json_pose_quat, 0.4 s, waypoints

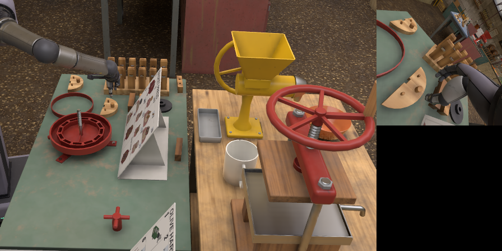R 497 -189 108, 0 0 -100, 34 94 0, 44, tips 13 11 105, 20 68 105, 5 68 105, -9 34 55. Base. Camera 300 -1901 1225, 25 76 -60, 96 -27 6
{"arm": {"position": [0.497, -0.189, 0.108], "rotation": [0.003, -0.173, -0.985, -0.002], "gripper": 0.044, "thumb": [0.013, 0.011, 0.105], "index": [0.020, 0.068, 0.105], "middle": [0.005, 0.068, 0.105], "ring": [-0.009, 0.034, 0.055]}, "base": [0.000, 0.000, 0.000]}

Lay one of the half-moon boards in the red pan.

{"arm": {"position": [0.496, -0.188, 0.061], "rotation": [0.000, -0.171, -0.985, 0.001], "thumb": [0.013, 0.012, 0.105], "index": [0.021, 0.068, 0.105], "middle": [0.005, 0.067, 0.105], "ring": [-0.009, 0.034, 0.056]}}
